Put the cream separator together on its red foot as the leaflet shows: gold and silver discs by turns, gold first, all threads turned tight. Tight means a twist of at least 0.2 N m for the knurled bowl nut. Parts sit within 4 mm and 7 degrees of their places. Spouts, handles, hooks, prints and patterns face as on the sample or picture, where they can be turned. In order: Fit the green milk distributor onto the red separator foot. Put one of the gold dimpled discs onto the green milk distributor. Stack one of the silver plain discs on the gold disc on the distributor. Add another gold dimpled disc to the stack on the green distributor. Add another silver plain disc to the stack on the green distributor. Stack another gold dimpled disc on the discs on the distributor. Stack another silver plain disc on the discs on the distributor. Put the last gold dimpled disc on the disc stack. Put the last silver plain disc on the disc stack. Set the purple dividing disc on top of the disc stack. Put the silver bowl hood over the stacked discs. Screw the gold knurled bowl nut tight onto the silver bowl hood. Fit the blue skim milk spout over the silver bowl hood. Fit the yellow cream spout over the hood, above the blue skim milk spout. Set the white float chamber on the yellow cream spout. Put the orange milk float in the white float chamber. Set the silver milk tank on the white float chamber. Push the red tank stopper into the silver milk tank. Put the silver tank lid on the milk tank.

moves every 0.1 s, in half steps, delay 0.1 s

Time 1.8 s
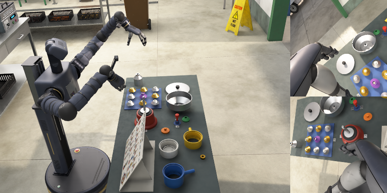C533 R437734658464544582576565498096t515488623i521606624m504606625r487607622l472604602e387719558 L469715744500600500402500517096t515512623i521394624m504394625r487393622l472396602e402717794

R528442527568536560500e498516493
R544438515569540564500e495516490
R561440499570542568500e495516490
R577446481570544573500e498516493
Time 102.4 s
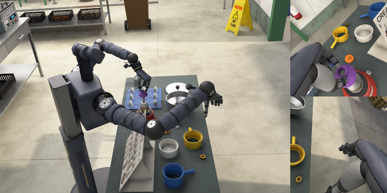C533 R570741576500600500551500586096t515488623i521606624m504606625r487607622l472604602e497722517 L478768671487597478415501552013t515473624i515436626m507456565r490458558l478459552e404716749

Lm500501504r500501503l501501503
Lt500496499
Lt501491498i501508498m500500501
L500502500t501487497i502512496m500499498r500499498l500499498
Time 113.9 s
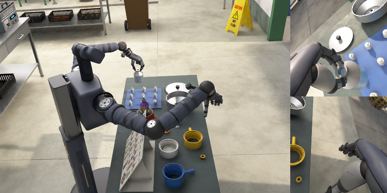C533 R570741576500600500551500586096t515488623i521606624m504606625r487607622l472604602e497722517 L466778767500600501400500508024t514473624i523434625m506435624r490458556l478459552e365728752

L511440409497522500500
L511442409497524500500
L511446406500524500500
L512450403500524500500
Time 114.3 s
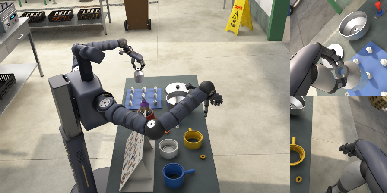C533 R570741576500600500551500586096t515488623i521606624m504606625r487607622l472604602e497722517 L469765745500600500404500527024t514473624i523434625m506435624r490458556l478458551e367724752

L513454402498524501500
L514460399498524501500e537476502
L512466398500522500500e538474501
L511474396500522500500e543478500
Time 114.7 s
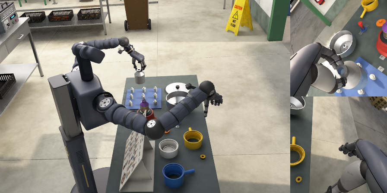C533 R570741576500600500551500586096t515488623i521606624m504606625r487607622l472604602e497722517 L471757726500600501409500541024t514473624i523434625m506435624r490458556l478458551e372721753

L513476395497524500500e547478499
L513476395497524500500e555476496
L513478395500522500500e561474494
L513478395500524500500e566472490
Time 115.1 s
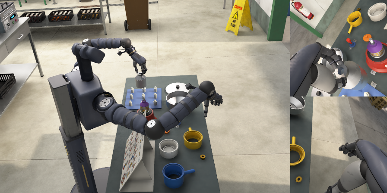C533 R570741576500600500551500586096t515488623i521606624m504606625r487607622l472604602e497722517 L474752703500600500417500556024t514473624i523434625m506435624r490458556l478458551e382715752

L513480395499524498500e569472485
L512488393499522498500e571474481
L512500398500522500500e576480477
L511532419e562494483
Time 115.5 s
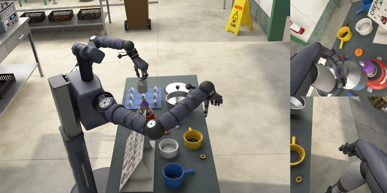C533 R570741576500600500551500586096t515488623i521606624m504606625r487607622l472604602e497722517 L476749680500600500428500570024t514473624i523434625m506435624r490458556l478458551e397709749

L507562447e543510490
L501572474497500500500e522522499
L498564494e510526503
L498538501e502516503
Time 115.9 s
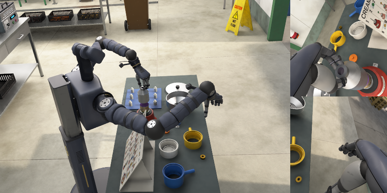C533 R570741576500600500551500586096t515488623i521606624m504606625r487607622l472604602e497722517 L478761670500600500431500572024t514473624i523434625m506435624r490458556l478458551e408710747

hold
hold
hold
L501520502498500501500
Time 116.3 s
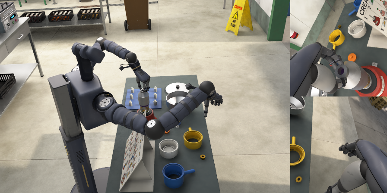C533 R570741576500600500551500586096t515488623i521606624m504606625r487607622l472604602e497722517 L478764670500600500431500572024t514473624i523434625m506435624r490458556l478458551e408712747

L502540503497500502500
L501558502497500502500
L502562499
L499556498
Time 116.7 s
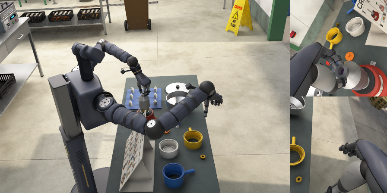C533 R570741576500600500551500586096t515488623i521606624m504606625r487607622l472604602e497722517 L478774670498600498431500572024t514473624i523434625m506435624r490458556l478458551e409717748

L500542500e504518502
L500524500e501508502
Le502498499
hold
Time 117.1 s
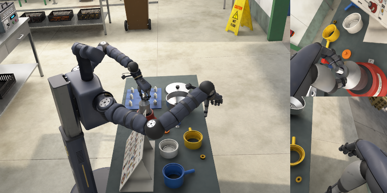C533 R570741576500600500551500586096t515488623i521606624m504606625r487607622l472604602e497722517 L478782670499600498431501572024t514473624i523434625m506435624r490458556l478458551e410721748

Lt502479494i499514496m500506498r500499500
Lt501484495i499510497m500505498
Lt500495499i499503499m500502499
Lt500501500i499499500m500499500r500501500
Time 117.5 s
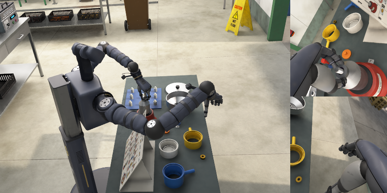C533 R570741576500600500551500586096t515488623i521606624m504606625r487607622l472604602e497722517 L478782670499600498431500572024t514473624i524434625m506435624r490457556l478458551e410721748

Lt500502500i500498500m500498500
L498496501t501503500i500497500m500497500
L498478501t501504500i500496500m500496500
L500458500t501509500i500491500m500491500r500501502l500501501
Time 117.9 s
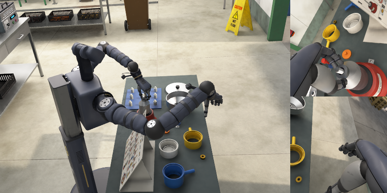C533 R570741576500600500551500586096t515488623i521606624m504606625r487607622l472604602e497722517 L478781670499600498431500572030t514477624i524430626m506432625r490458556l478458551e410721748

L500446500m500491501r500501506l501502505
L499446498t500505500r500501506l500501504
L499466498l500501503
Lr500500502l500500502
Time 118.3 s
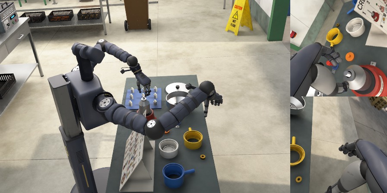C533 R570741576500600500551500586096t515488623i521606624m504606625r487607622l472604602e497722517 L478770670499600498431501572047t515484624i524422626m506423625r490460562l478460555e409716748

Lr500500502
Lr500500502l501500502
L498500501r500500502
R500494500 L498494501r500500502l500500502e499490498
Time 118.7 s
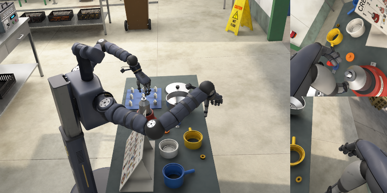C533 R570741576500600500551500586096t515488623i521606624m504606625r487607622l472604602e497722517 L478770670499600498431501572047t515485624i524422626m506422626r490460564l478460558e409716748

R500484500e500486500 L500484500e500480500
R498474501e500474500 L500474500e502472499
R497466500e499464498 L500466500l501501501e500464500
R499456498e500460500 L500456500e500460500
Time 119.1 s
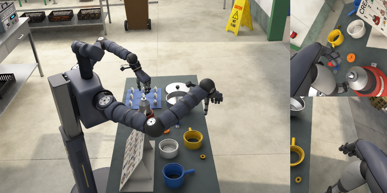C533 R570737576500600500551500586096t515488623i521606624m504606625r487607622l472604602e497719517 L478766670499600498431500572047t515485624i524422626m506422626r490460566l478460559e409712748

R500446500e502454503 L500448500e500454500
R500446500e502452503 L498448501e500452500
R500450500e501454502 L498450501e500452500
R500454500e500454500 L500454500e500454500
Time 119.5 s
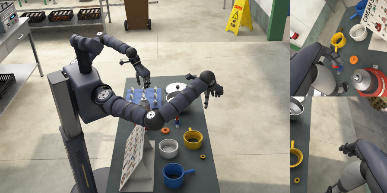C533 R570726576500600500551500586096t515488623i521606624m504606625r487607622l472604602e497709518 L478755670499600498431500572047t515485624i524422626m506422626r490460566l479461560e408703748

R500458500e499456498 L500456500e502456499
R500454500e500454500 L500454500e500456500
R500454500e500454500 L500454500e500454500
R498454501e500454500 L499454498e500454500
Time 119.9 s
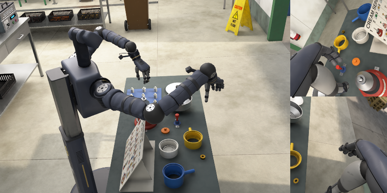C533 R570716576500600500551500586096t515488623i521606624m504606625r487607622l472604602e497700518 L478745670499600498431500572047t515485624i524422626m506422626r490460566l479461560e408693748

R497456500e500456500 L499456498e502456499
R499458498e499460498 L500460500e500460500
R500460500e500460500 L500460500e500460500
R500460500e500458500 L500458500e500458500
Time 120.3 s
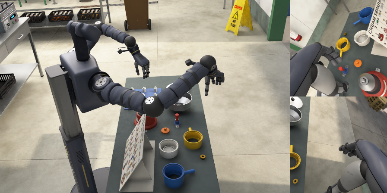C533 R570706576500600500551500586096t515488623i521606624m504606625r487607622l472604602e497690518 L478736670499600498431500572047t515485624i524422626m506422626r490460566l479461560e409683747

R500458500e500458500 L500458500e500458500
R500460500e500460500 L498462501e500460500
R500458500e500458500 L498460501e500460500
R500456500e500458500 L500458500e500458500
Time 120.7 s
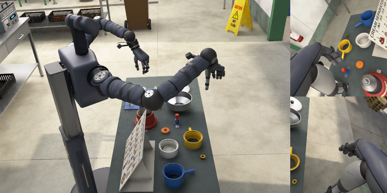C533 R570697576500600500551500586096t515488623i521606624m504606625r487607622l472604602e497679518 L478726670499600498431500572047t515485624i524422626m506422626r490460566l479461560e408672748

R500458500e500458500 L500458500e502458499
R500462500e499460498 L500460500e502458499
R500468500e498460497 L500466500e503460500
R498476501e498468497 L500478500e503470500
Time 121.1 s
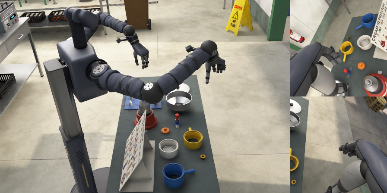C533 R570689576500600500551500586096t515488623i521606624m504606625r487607622l472604602e497672518 L478718670499600498431501572047t515485624i524422626m506422626r490460566l479461560e408665748

R498488501e499484498 L499490498e502484499
hold
hold
L501496502
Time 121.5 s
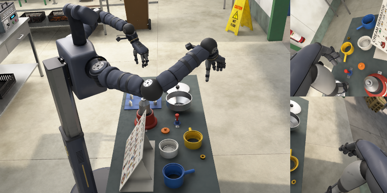C533 R570687576500600500551500586096t515488623i521606624m504606625r487607622l472604602e497668517 L478716670499600498431500572047t515485624i524422626m506422626r490460566l479461560e409661747

R500498500
L498498501
hold
Ri501500500r500489501l500498501
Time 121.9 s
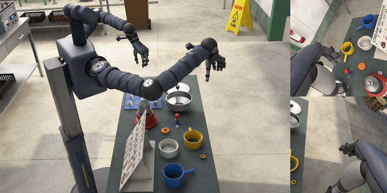C533 R570687576500600500551500586096t515488623i521606624m504606625r487607622l472604602e497668517 L478716670499600498431501572047t515485624i524422626m506422626r490460566l479461560e409661748

Ri502500500m501500500r500458494l502476507
Ri502500500m502500500r502437467l506446496
Rm502500500r503449448l507439468
Rl504463454
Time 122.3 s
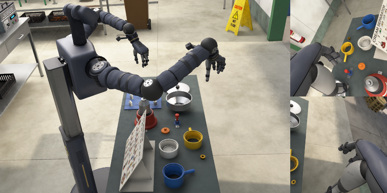C533 R570687576500600500551500586096t515488623i523605624m505606625r488550603l476563606e497668517 L478716670499600498431501572047t515485624i524422626m506422626r490460566l479461560e409661748

Rl502489463
Rl500500484
Rt500501500i501498501m500499500r500501495l501500495
R498522501t500509501i501488501m500491500l500500498 L497506520500498500500
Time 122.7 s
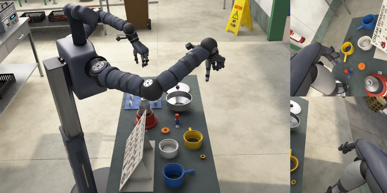C533 R570687576500600500551500586096t515488623i523606624m506606625r490539570l479539561e497668517 L478716670499600498431501572047t515485624i524422626m506422626r490460566l479461560e409661748

R496554501500504500500t500511501i500486501m500488500 L494516552500494500500
R496584501500506500500t500514501i500488500m500488500 L491524580500490500500
R494600502500506500500t500502501i500502500m500499500 L488526597500488500500
R492608503500506500500t500515501i500495501m500493500r500500498l500500499 L486530604500488500500e429526516
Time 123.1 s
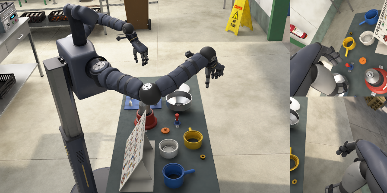C533 R570700576500600500553500585076t515501625i524591626m506594625r490540567l479539560e495671515 L477720682499600498427501569047t515485624i524422626m506422626r490460566l479461560e401665750

R494610502500508500500t500503500i500498500m500496500r500500499l501500500 L487530605500488500500e433520511
R494610499500508500500t500510500i499494500m500494500r500500499l500500499 L489530604500488500500
R496610501500506500500t501524497i499487499m500487498r500500497l500500498 L490530603500486500500
R496608501502506499500t500497500i500502500m500499500r500500501l500500501 L490530603501486502500
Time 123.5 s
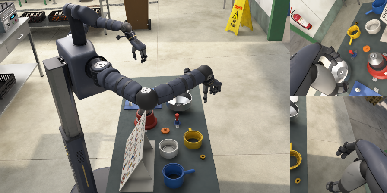C533 R568724577500600500557500582064t515509625i523588626m506589625r490540565l479539559e491676511 L474726705499600497421501562047t515485624i524422626m506422626r490460566l479461560e386670753

R496610501500506500500t500490499i501504499m500503500l500500501 L489530604501488502500
R496610501500508500500 L489530604500488500500
R496610501500508500500 L488530602500486500500e466508498
R496608501500506500500e517514515 L488530602502486499500e479506499
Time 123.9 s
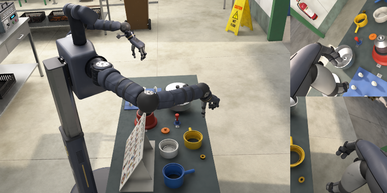C533 R567751577500600500562500579069t515505624i524589625m506589625r490540566l478539560e492680512 L471734730499600497415501552047t515485624i524422626m506422626r490460566l479461560e375675754

R494608502499506498500e520516520 L490530603502488499500e486506501
R496608501500508497500e520522523 L491528597500488500500e491512502
R494610502500508500500 L491526590501488502500e499512498
R496610501500506500500 L493520563501492502500e501504502
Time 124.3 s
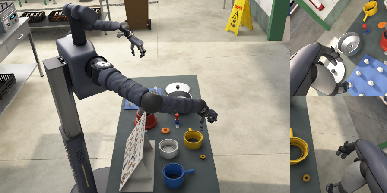C533 R566771577500600500565500576070t515504624i524589625m506589625r490540566l478539560e496683516 L469739749499600497411501545047t515485624i524422626m506422626r490460566l479461560e373677753

R496610501500506500500 L496508528
R496608501500506500500
R496608501500506497500
R496608501500506497500
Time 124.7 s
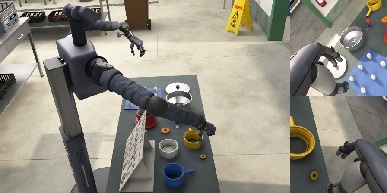C533 R565798578500600500569500573070t515504624i524589625m506589625r490540566l478539560e501698525 L469741755499600497410500543047t515485624i524422626m506422626r490460566l479461560e373677753

R496606501499508498500
R497596502
R497582502500504500500
R496554498500504500500
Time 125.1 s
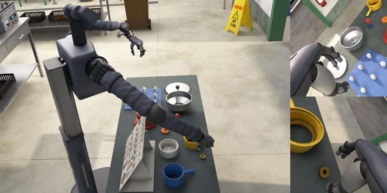C533 R564819578499600500572500570070t515504624i524589625m506589625r490540566l478539560e498716533 L469741755499600497410500543047t515485624i524422626m506422626r490460566l479461560e373677753

R499522498
L499500498
hold
hold
hold
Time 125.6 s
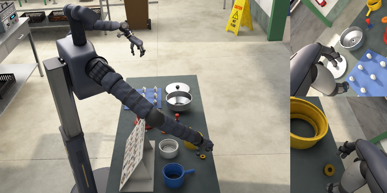C533 R564822578500600500572500569070t515504624i524589625m506589625r490540566l478539560e497719535 L469741755499600497410500543047t515485624i524422626m506422626r490460566l479461560e373677753

R501522502t500507500i500493500m500495500
R500544503t500514500i500487500m500488500e488542537
R497546502t500513500i500487500m500488500
R500530500t500511500i500488500m500488500
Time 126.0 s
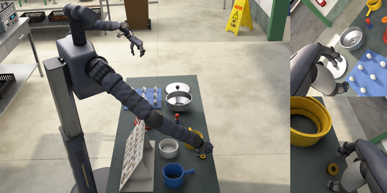C533 R564828579500600500572500569048t515515624i524578625m506579625r490540566l478539560e495725540 L469741755499600497410500543047t515485624i524422626m506422626r490460566l479461560e373677753

R497516500t500510500i500488500m500488500
Rt500509500i500489500m500488500
Rt500509500i500496500m500495500
Rt500503500i500497500m500496500
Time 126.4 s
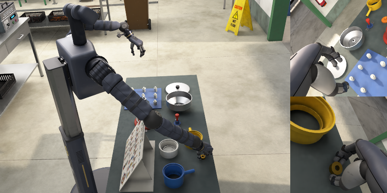C533 R564830579500600500572500569027t515525624i524566625m506567625r490540566l478539560e494727542 L469741755499600497410500543047t515485624i524422626m506422626r490460566l479461560e373677753

Rm500498499
Rt501509498i499493499m500494498r500500498l501500498
R500502500t502518494i498490497m500491496r500500497
R500496500t502520494l501500497
R500472500t502521494i498488497m500490497r500500497
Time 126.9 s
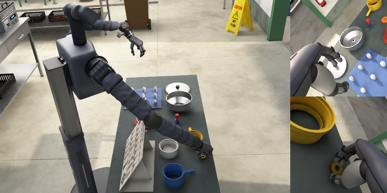C533 R564830579500600500573500569023t515527624i524565625m506565624r490540564l479539558e494727542 L469741755499600497410500543047t515485624i524422626m506422626r490460566l479461560e373677753

R503442500500498500500r500500497l501500497
R500414500500486500500r500500497
R492400506500474500500t501519495r500500497l500500498
R475402524500468500500t501516495i499491497m499492497r500500497l500500498e511424452
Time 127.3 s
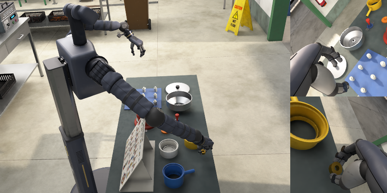C533 R564817579500600500568500574022t515527624i524564626m506564625r491540561l480539555e497717534 L469741755499600497410500543047t515485624i524422626m506422626r490460566l479461560e373677753

R457416546501464502500t501514497i499492498m500494498l500500498e509432466
R442436562501464502500t501512497i499493498m500495498r500501498l500501498e509448478
R433452571501466502500t501511497i499494498e506464488
R428462577500466500500t501510498m500496499r499501498e509474498
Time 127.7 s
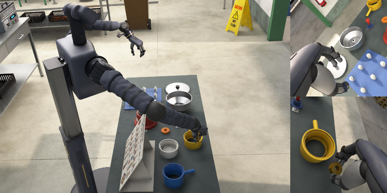C533 R554801589500600500547500588023t515526624i524564626m506564625r491540558l479540552e499703526 L469741754499600497410500543047t515485624i524422626m506422626r490460566l479461560e373677753

R427466579500464500500t501509498i499495499r499501499l500501499e513480508
R427468579501464502500t501511497i499494498
R427468579501466502500t501512497m500495498r500502499l500501499
R427468579500466500500
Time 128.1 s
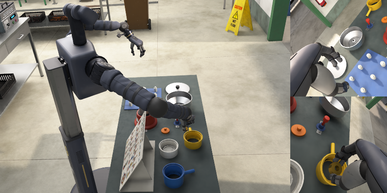C533 R538793605500600500522500597023t515526624i524564625m506564626r490541557l478541551e501698527 L469741755499600497410500543047t515485624i524422626m506422626r490460566l479461560e373677753

R428468580500466500500t501512497l500501500
R427468579500466503500t502514497i498492498m499494498e522498536
R425468577500466503500t502515496e524500542
R428468577500466500500e524502545
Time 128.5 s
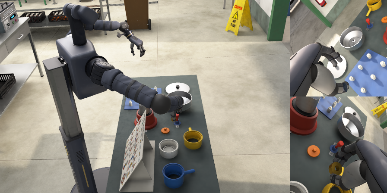C533 R523787622500600500497500600023t515526624i524564625m506564625r490543556l478542551e505698532 L469741755499600497410500543047t515485624i524422626m506422626r490460566l479461560e373677753

R427470576500464500500e524506552
R427468579501464502500t501514497e526504561
R427468579501466502500e525504566
R427468579500466500500e523504570
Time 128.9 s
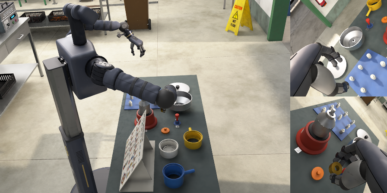C533 R507780639500600500471500596023t515526624i524565626m506564625r490543556l478542551e511698543 L469741754499600497410500543047t515485624i524422626m506422626r490460566l479461560e373677753

R428468577500466500500e521504577
R428468577501466502500t501512497i499493498m500495498e517504582
R428468577501466502500t500511497e514502588
R427470576501466502500t500510497
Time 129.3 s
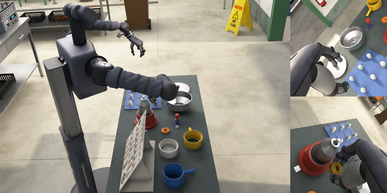C533 R491773656500600500448500585023t515526624i524565626m506564625r490543556l478542551e515699560 L469741755499600497410500543047t515485624i524422626m506422626r490460566l479461560e373677753

R433474571500468500500i499494498m500496498
R448494554500478500500t501511497i499493498
R467514535500488500500t501515497i499492498m500494498
R484518515t502518495i499490497m500492497
